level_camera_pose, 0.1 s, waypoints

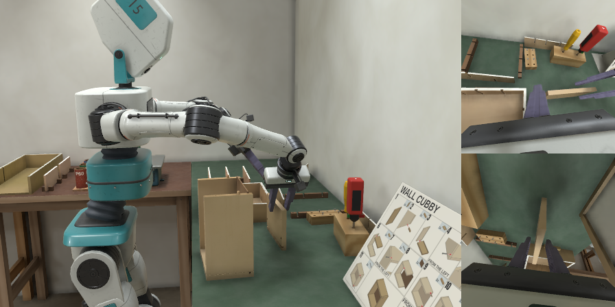R 146 453 1399, -9 82 57, -99 0 -16, 40. L 116 396 1572, 60 79 -13, 16 -28 -95, 0. Base. Camera 577, 0 20 98, 100 2 0
R536613600491582557401500484040 L529599643560579487516472405000 B500500500

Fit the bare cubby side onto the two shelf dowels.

R536616602491582557401500484040 L529599643560579487516473405000
